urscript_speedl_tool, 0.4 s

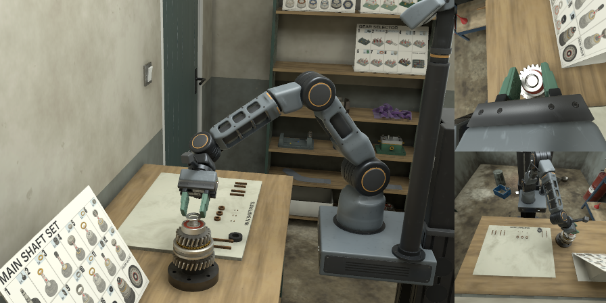R -72 593 1213, -12 61 -78, -99 0 16, 39. Base. Camera 793, 1 34 94, 100 -2 0

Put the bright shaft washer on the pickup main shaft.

speedl(in_tool([-0.028, 0.001, 0.023, 0.00, 0.00, 0.00]), a=5)
rq_move(255)
set_base([0.000, 0.000, 0.000])
